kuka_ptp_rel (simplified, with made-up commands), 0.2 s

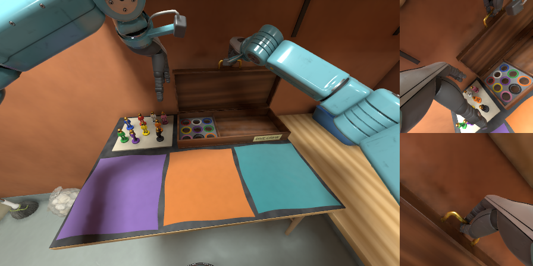R joints 100 27 -69 74 -150 54 -129, 777 -158 264, 61 4 -79, 79 5 61, 0, tips 13 43 123, 17 50 124, 6 45 63. L joints 117 24 -73 94 71 -98 66, 561 82 260, 0 0 -100, -100 0 0, 96, tips 15 12 123, 21 -106 124, 4 -106 125. Torso joints 226. Base. Head -3 43. Camera 185 -4 425, 73 -4 -68, -5 -100 0

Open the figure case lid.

R: PTP_REL {A1 0.04, A2 -0.62, A3 -0.01, A4 -1.38, A5 -0.06, A6 -0.85, A7 -0.15}
